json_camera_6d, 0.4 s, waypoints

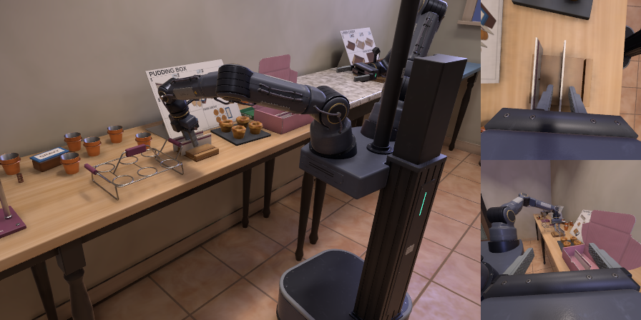R 471 -376 1610, -91 22 -35, -41 -50 76, 110. L -184 -70 1388, 23 74 63, 69 33 -64, 30. Base. Camera 598, 3 -90 -44
{"right": {"position": [0.471, -0.376, 1.610], "rotation": [0.008, -0.835, -0.550, -0.414, -0.504, 0.758], "gripper": 0.110}, "left": {"position": [-0.184, -0.070, 1.388], "rotation": [0.683, -0.584, 0.439, 0.693, 0.327, -0.643], "gripper": 0.030}, "base": [0.000, 0.000, 0.000]}

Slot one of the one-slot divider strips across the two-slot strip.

{"right": {"position": [0.471, -0.376, 1.610], "rotation": [0.008, -0.835, -0.550, -0.414, -0.503, 0.759], "gripper": 0.110}, "left": {"position": [-0.182, -0.066, 1.391], "rotation": [0.685, -0.578, 0.443, 0.693, 0.331, -0.641], "gripper": 0.000}, "base": [0.000, 0.000, 0.000]}
